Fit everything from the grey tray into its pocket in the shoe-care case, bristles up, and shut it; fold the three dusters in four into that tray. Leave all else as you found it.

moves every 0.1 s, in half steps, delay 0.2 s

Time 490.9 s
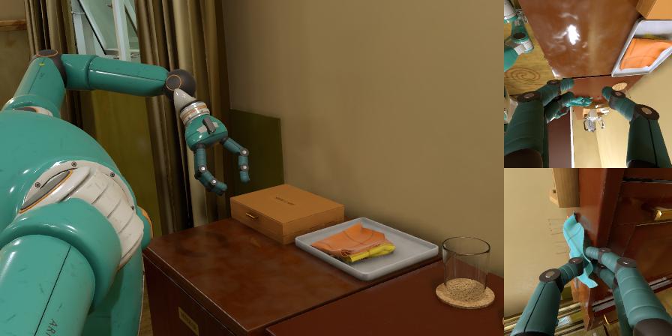C516 R538629382562531572480595477000t500495646i512505647m488504647e450569306 L482585529542581459584483551040t500529646i512472647m488472647e385527569

R499500499
R499500499
hold
hold
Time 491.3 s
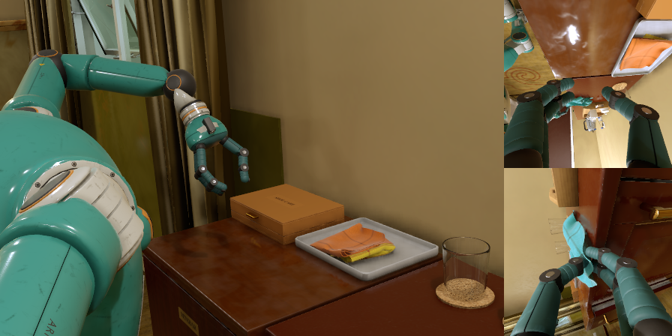C516 R538630381562531572480595477000t500496646i512505647m488504647e450569306 L482585529542581459584483551040t500529646i512472647m488472647e385527569

hold
hold
hold
hold
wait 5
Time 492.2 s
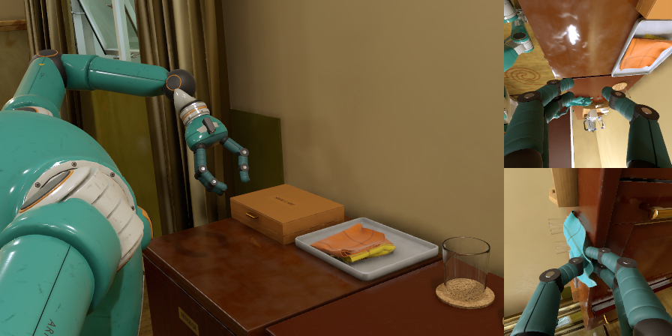C516 R538630381562531572480595477000t500496646i512505647m488504647e450569306 L482585529542581459584483551040t500529646i512472647m488472647e385527569

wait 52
R501494501499500501500
R504486504496500504500
R511472509491504508500
R515460510488506511500
R518452513488506511500
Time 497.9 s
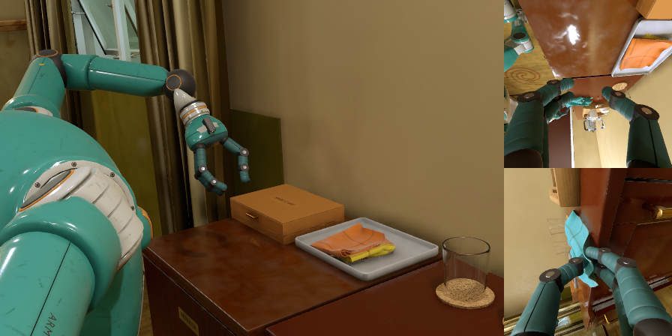C516 R538628382562534571477594475000t500496646i512505647m488504647e450567306 L482585529542581459584483551040t500529646i512472647m488472647e385527569

R520450514486506511500
R520448514486506511500
R520446514487506512500
R518444516487508512500
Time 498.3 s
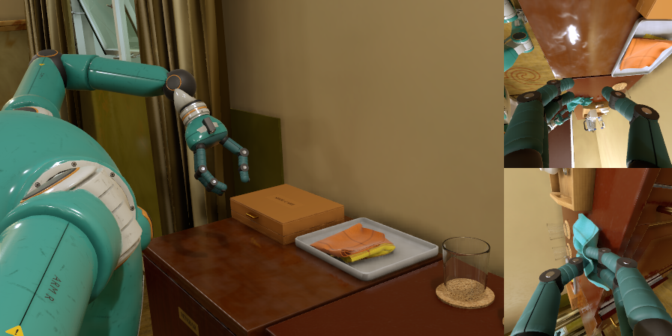C516 R542618385562546564468589467000t500496646i512505647m488504647e455557305 L482585529542581459584483551040t500529646i512472647m488472647e385527569

R515440519487508512500
R515438519490508513500e528438515
R515438521490506513500e518468510
R512436521490506513500e514488506
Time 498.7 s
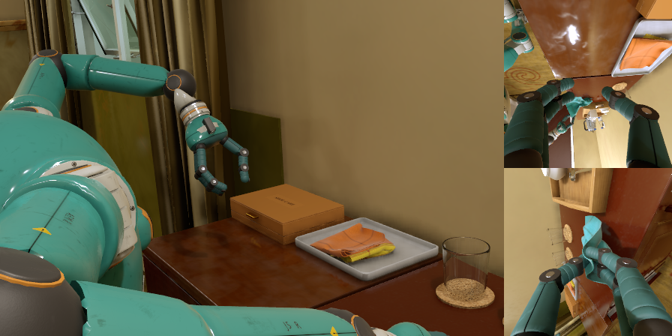C516 R546605388560558556458582461000t500495646i512505647m488504647e464540307 L482585529542581459584483551040t500529646i512472647m488472647e385527569

R511436523490506513500e520500503
R512436521490506513500e528512503
R514438520490506513500e538518508
R512438521490506513500e548520512
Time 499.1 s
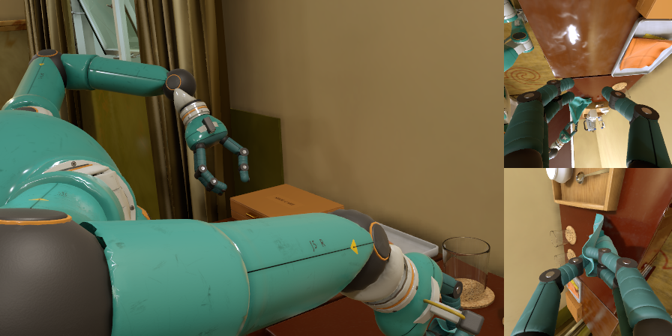C516 R548594392557566549450575457000t500495646i512505647m488504647e468535309 L482585529542581459584483551040t500529646i512472647m488472647e385527569

R512436521490506513500e558518517
R511436523491506514500e565510524
R509440524493504515500e565496529
R505442528495502518500
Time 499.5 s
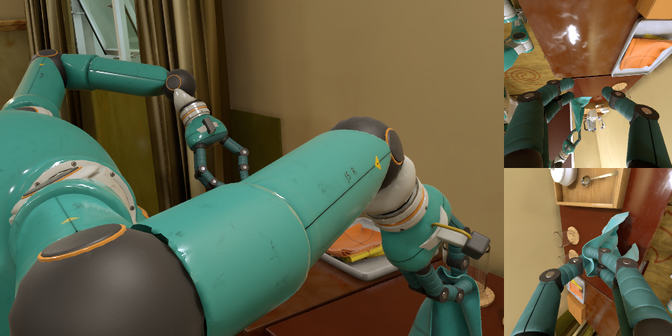C516 R551578397552575540440566454000t500495646i512505647m488503647e478539311 L482585529542581459584483551040t500529646i512472647m488472647e385527569

R501442533498500518500
R498442535500498520500
R499442537501498521500
R499444537502498520500
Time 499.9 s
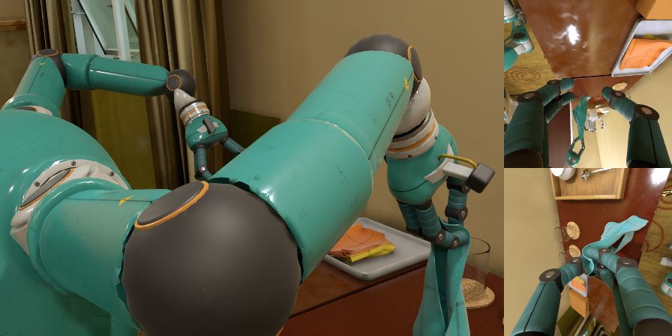C516 R552566403541583537432556453000t500495646i512505647m488503647e490536317 L482585529542581459584483551040t500529646i512472647m488472647e385527569

R499446537502498520500
R498446535502496520500
R495448538502496520500
R489456541503498517500
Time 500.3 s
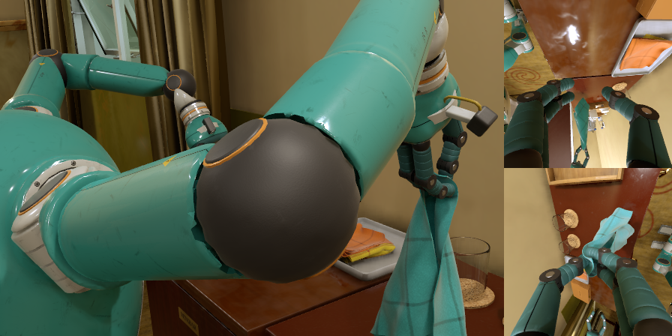C516 R551554411528588539425545452000t500495646i512505647m488503647e500530326 L482585529542581459584483551040t500529646i512472647m488472647e385527569

R484468546503498514500
R475478552503498511500m500487494
R469486555503498511500
R466490555503498511500
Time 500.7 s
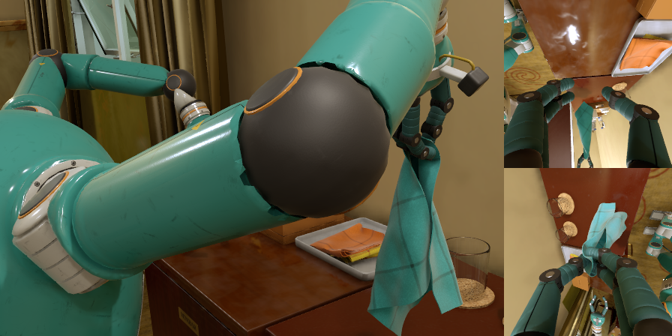C516 R548545421516590541421536451000t500495646i512505647m488503647e506524335 L482585529542581459584483551040t500529646i512472647m488472647e385527569

R468490556503498509500e519488534
R468490556503498509500
R468490556503498509500
R466488555503498509500
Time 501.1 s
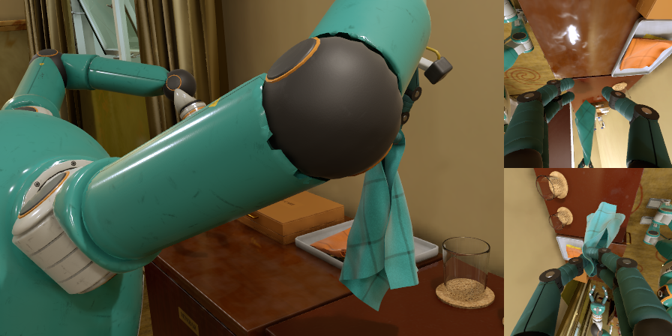C516 R540543433509590543419531451000t500495646i512505647m488503647e510520342 L482586529542581459584483551040t500529646i512472647m488472647e385527569

R466490555503498509500
R468490556504498510500
R468490556504498510500
R468490556503498509500
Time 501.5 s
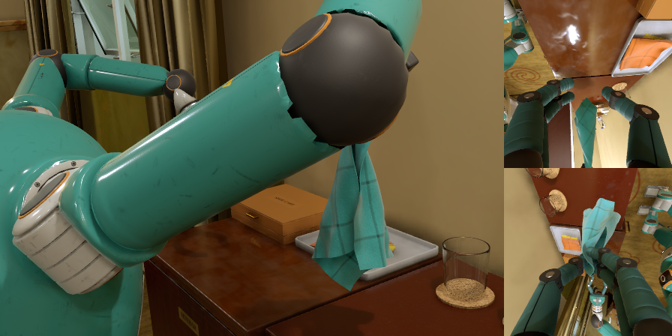C516 R534541443503590544418527450000t500495646i512505647m488503647e513517351 L482585529542581459584483551040t500529646i512472647m488472647e385527569

R468490556503498509500e513490545
R468490556503498509500
R468492553503498509500
R469490552503498509500
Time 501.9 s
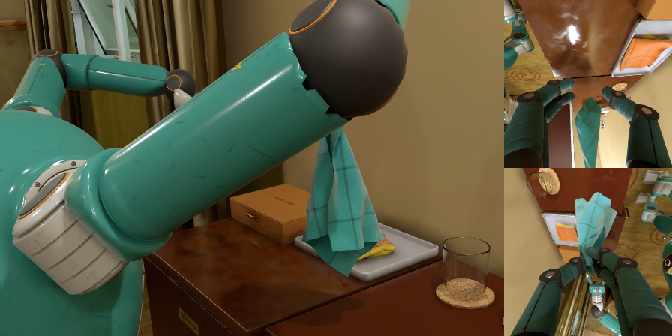C516 R527539456496589546417523449000t500495646i512505647m488503647e515513360 L482585529542581459584483551040t500529646i512472647m488472647e385527569

R471490548503498509500
R480492536503500506500
R487496521503500503500
R493500510
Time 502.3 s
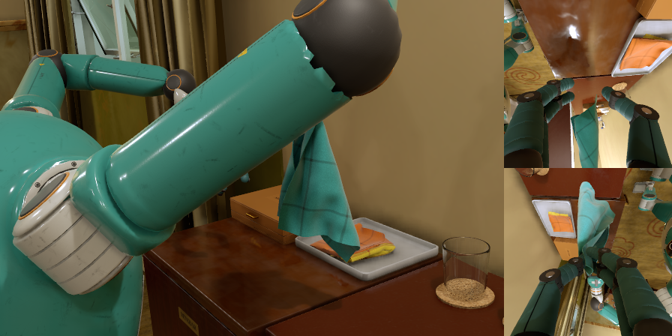C516 R520537467490588547416518448000t500495646i512505647m488503647e517511369 L482585529542581459584483551040t500529646i512472647m488472647e385527569

R497500503501500501500
hold
hold
hold
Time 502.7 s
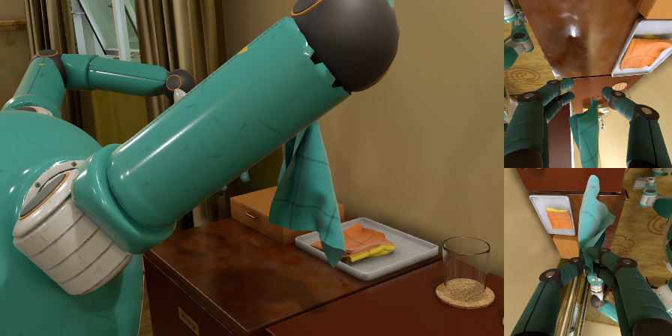C516 R518536470489587548416517449000t500495646i512505647m488503647e517510371 L482585529542581459584483551040t500529646i512472647m488472647e385527569

hold
hold
B499503500
B498508500
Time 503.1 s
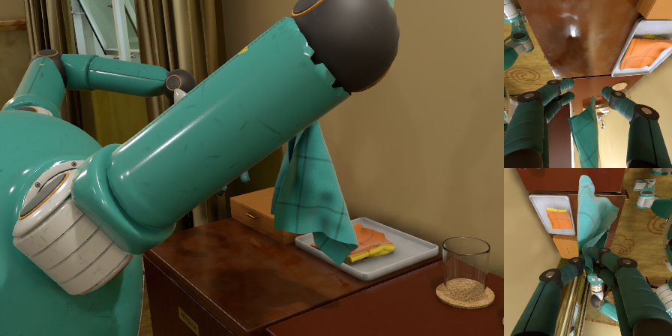C516 R518536470489587548416517449000t500495646i512505647m488503647e517510371 L482585529542581459584483551040t500529646i512472647m488472647e385527569

B498513500
B497517500
R500500503 B496522500
B494526500
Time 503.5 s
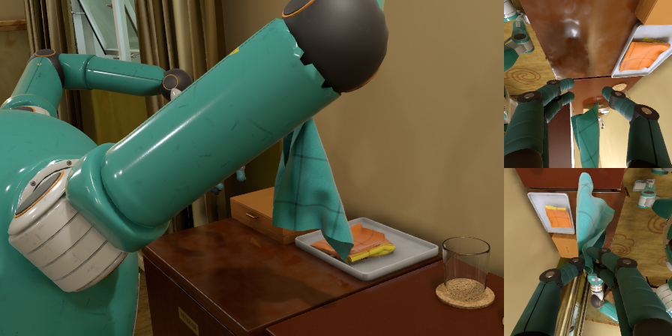C516 R515536472489587548416518449000t500495646i512505647m488503647e515510373 L479585532542581459584483551040t500529646i512472647m488472647e383527571

B494529500
B493532500
B493534500
B493536500
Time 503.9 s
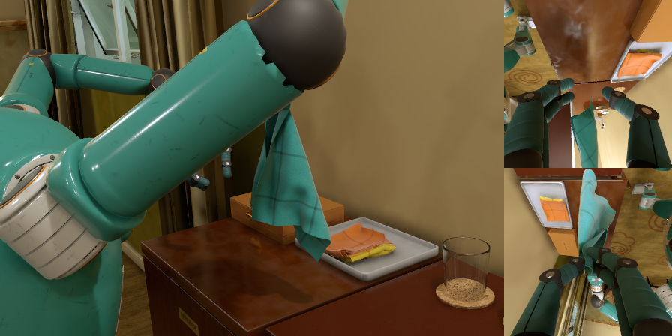C516 R507536481489587548416518449000t500495646i512505647m488503647e507510382 L471585540542581459584483551040t500529646i512472647m488472647e376527579

B493537500
B492538500
B492537500
B492536499
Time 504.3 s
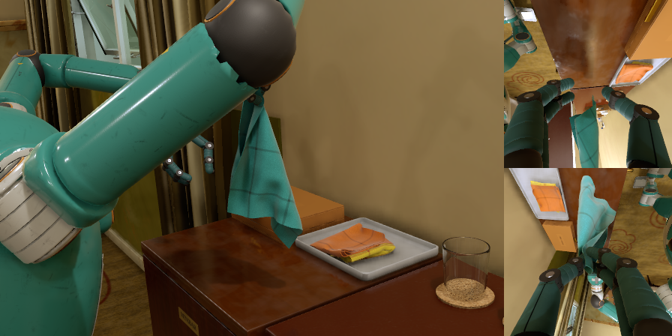C516 R497536493489587548416517449000t500495646i512505647m488503647e497510393 L461585552542581459584483551040t500529646i512472647m488472647e366527591

B493535499
B493534500
B494531500
B495527500
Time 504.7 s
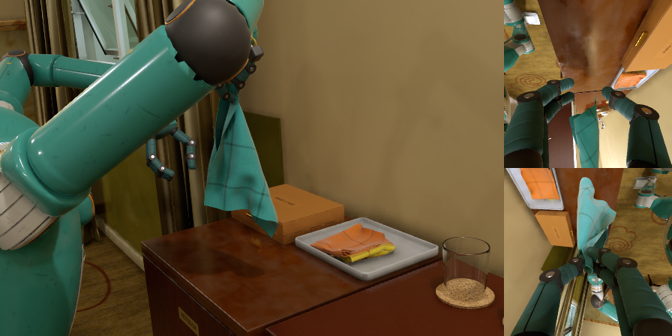C516 R486536505489587548416518449000t500495646i512505647m488503647e486510405 L450585564542581458584483551040t500529646i512472647m488472647e355527602

B495524500
B496520500
B497516500
B498511500
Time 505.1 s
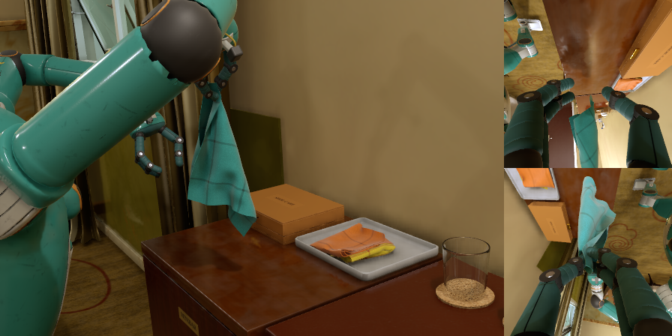C516 R479536513489587548416517449000t500495646i512505647m488503647e478510414 L443585572542581458584483551040t500529646i512472647m488472647e346527612

B498506500
hold
hold
hold
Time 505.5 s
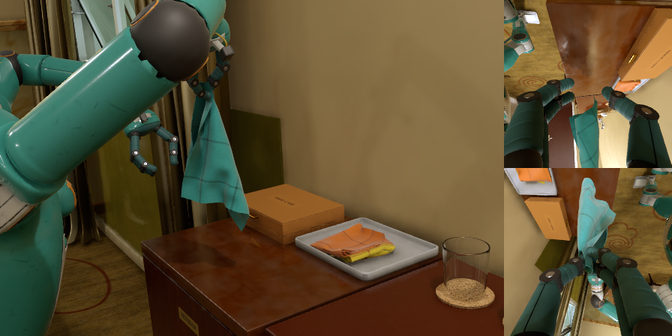C516 R475536517489587548416517449000t500495646i512505647m488503647e474510418 L439586576542581458584483551040t500529646i512472647m488472647e343527616

hold
hold
hold
hold
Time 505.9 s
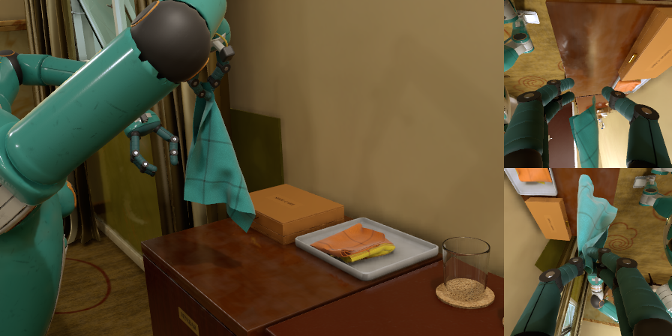C516 R475536516489587548416517449000t500495646i512505647m488503647e474510418 L439585575542581458584483551040t500529646i512472647m488472647e343527615

hold
hold
hold
hold
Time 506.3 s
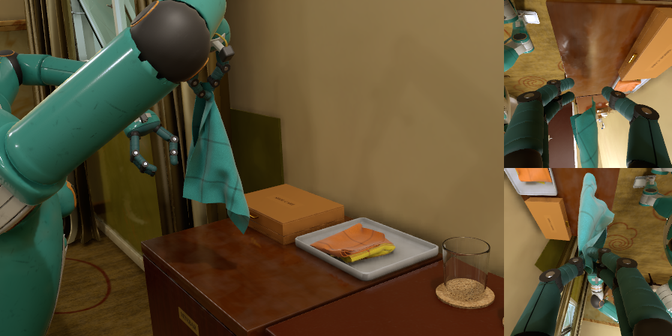C516 R475536516489587548416517449000t500495646i512505647m488503647e474510418 L439585575542581458584483551040t500529646i512472647m488472647e343527615

hold
hold
hold
hold
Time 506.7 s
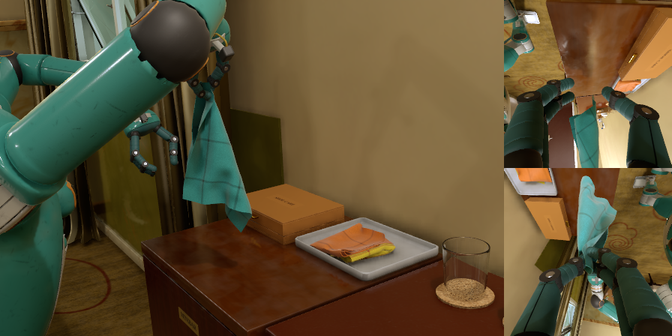C516 R475536516489587548416517449000t500495646i512505647m488503647e474510418 L439585575542581458584483551040t500529646i512472647m488472647e343527615

hold
hold
hold
hold
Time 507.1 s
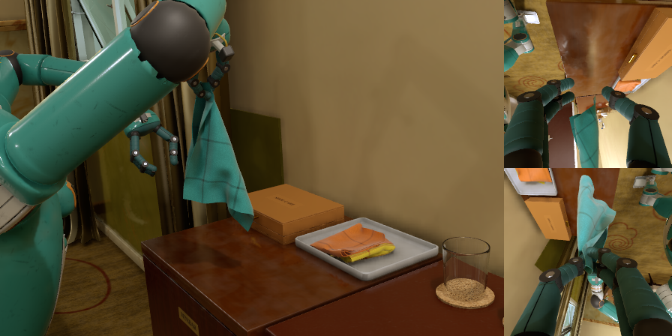C516 R475536516489587548416517449000t500495646i512505647m488503647e474510418 L439585575542581458584483551040t500529646i512472647m488472647e343527615

hold
hold
hold
hold
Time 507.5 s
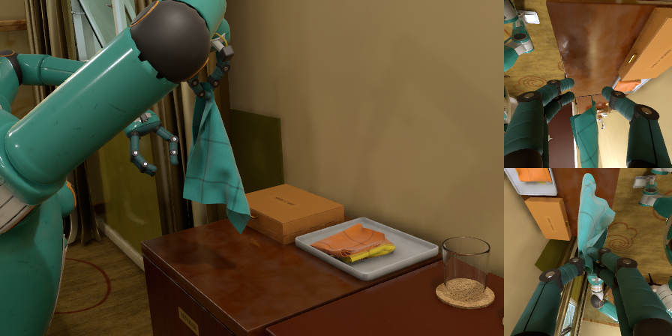C516 R475536516489587548416517449000t500495646i512505647m488503647e474510418 L439585575542581458584483551040t500529646i512472647m488472647e343527615

hold
hold
hold
hold
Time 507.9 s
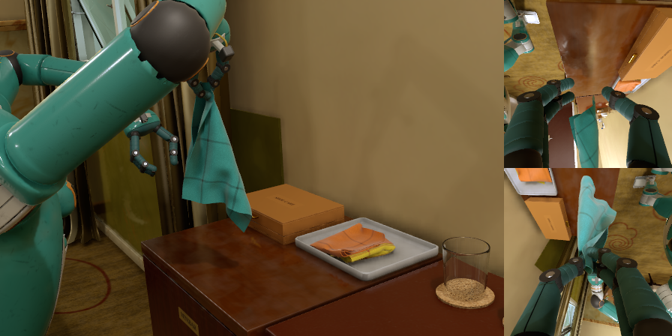C516 R475536516489587548416517449000t500495646i512505647m488503647e474510418 L439585575542581458584483551040t500529646i512472647m488472647e343527615

hold
hold
hold
hold
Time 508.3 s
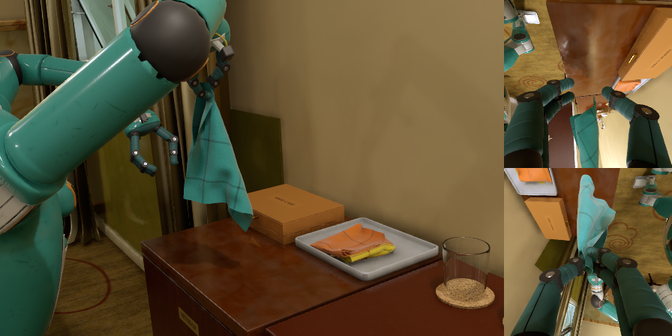C516 R475536516489587548416518449000t500495646i512505647m488503647e474510418 L439585575542581458584483551040t500529646i512472647m488472647e343527615

hold
hold
hold
hold
hold
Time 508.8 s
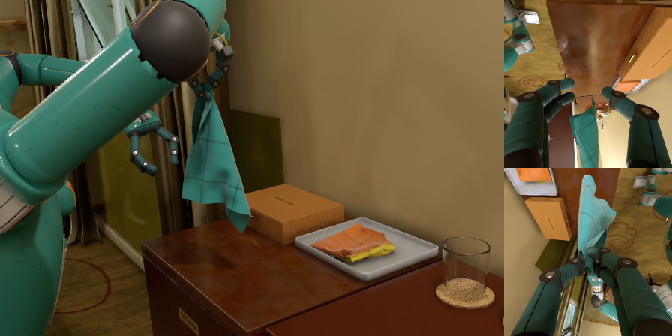C516 R475536516489587548416517449000t500495646i512505647m488503647e474510418 L439585575542581458584483551040t500529646i512472647m488472647e343527615

hold
hold
hold
hold
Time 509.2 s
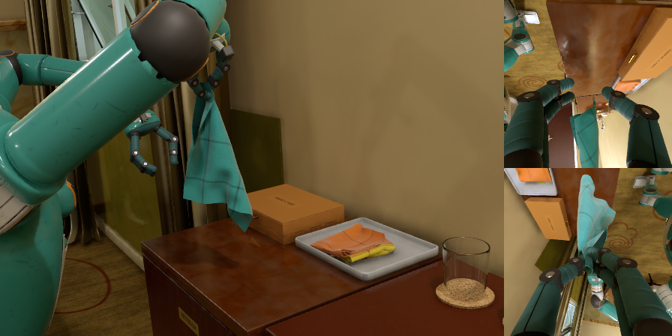C516 R475536516489587548416517449000t500495646i512505647m488503647e474510418 L439585575542581458584483551040t500529646i512472647m488472647e343527615

hold
hold
hold
hold
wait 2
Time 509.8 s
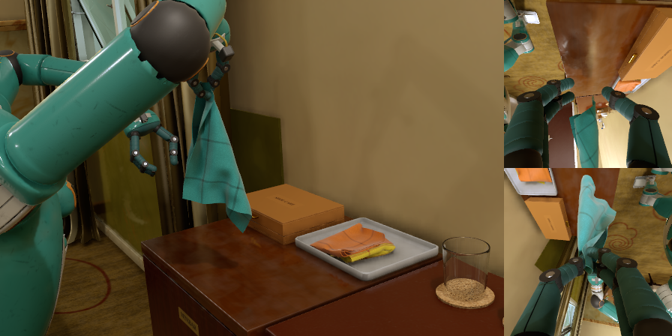C516 R475536516489587548416517449000t500495646i512505647m488503647e474510418 L439585575542581458584483551040t500529646i512472647m488472647e343527615

hold
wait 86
R503500494500502500500
R507502485501506499500
R513504471503512497500
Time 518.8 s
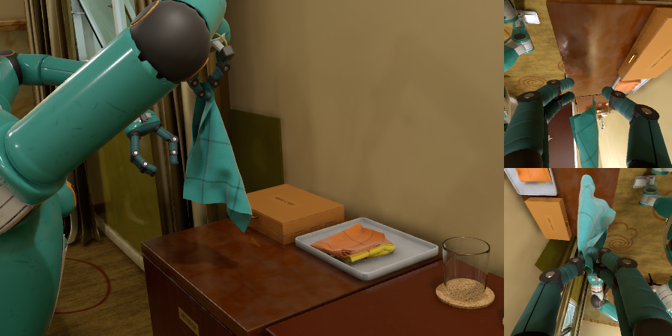C516 R475536516489587548416517449000t500495646i512505647m488503647e474510418 L439585575542581458584483551040t500529646i512472647m488472647e343527615

R519506456504516499500
R524508449506518497500
R525508448506520497500
R526508447504522496500
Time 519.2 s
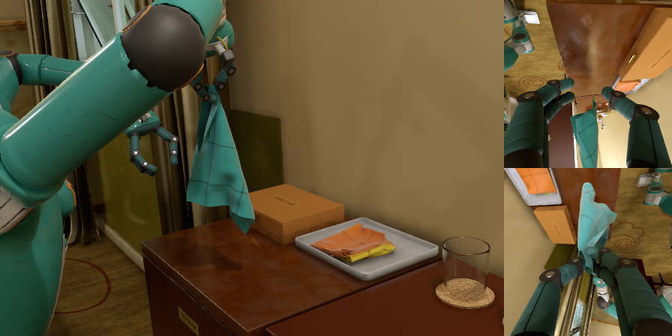C516 R478537511494586550412519456000t500495646i512505647m488503647e473511411 L439585575542581458584483551040t500529646i512472647m488472647e343527615

R526508447504522496500
R525508445506522497500
R525508445506520497500
R525508445503520497500
